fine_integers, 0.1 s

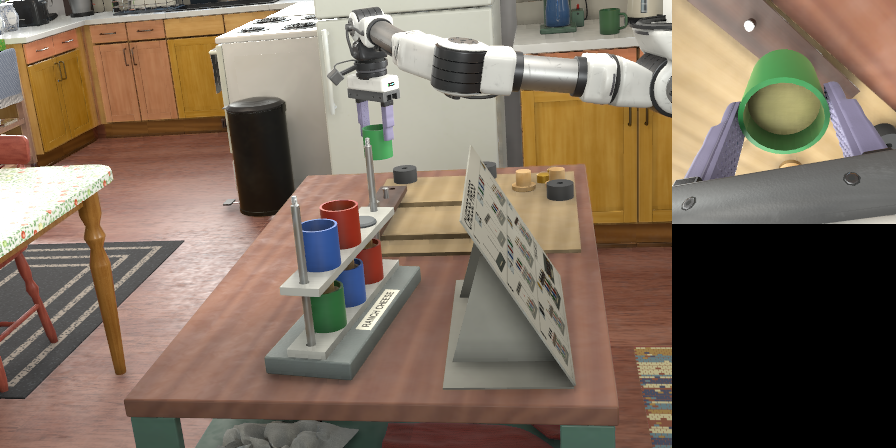R 793 -218 1047, 0 -1 -100, 78 -62 1, 61. Base. Camera 447 1695 1501, 22 -92 -31, -98 -20 -10
79331,-21820,104739,28247,13583,-26,6068,0,0,0

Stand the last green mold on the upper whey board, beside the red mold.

79747,-15536,107939,28279,13594,-45,5745,-7,10,0
